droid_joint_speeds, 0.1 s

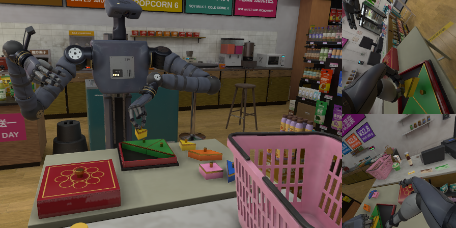R joints 28 36 24 118 80 -97 57, 480 -282 343, 7 86 -50, 99 -13 -9, 96, tips 15 -12 123, 23 106 124, 6 106 125, -10 40 66, -21 39 59. L joints 63 38 -78 128 41 -65 11, 442 19 127, 36 8 -93, -30 95 -4, 5, tips 16 -34 124, 24 -54 125, 6 -55 125, -10 -43 56, -22 -42 51. Torso joints 648. Base. Camera 1569 -222 482, -92 31 -25, 32 95 2

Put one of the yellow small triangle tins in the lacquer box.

[0.00, 0.00, 0.00, 0.00, 0.00, 0.00, 0.00, 0.00, 0.000, 0.000, 0.000, 0.000, 0.000, 0.000, 0.000, 0.000, 0.000, 0.000, 0.000, 0.000, 0.000, 0.000, 0.000, -0.07, -0.49, -0.10, -0.24, -0.29, -0.07, 0.07, 1.00, 0.000, 0.000, 0.000, 0.000, 0.000, 0.000, 0.000, 0.000, 0.000, 0.000, 0.000, 0.000, 0.000, 0.000, 0.000, 0.000, 0.000, 0.000, 0.00]
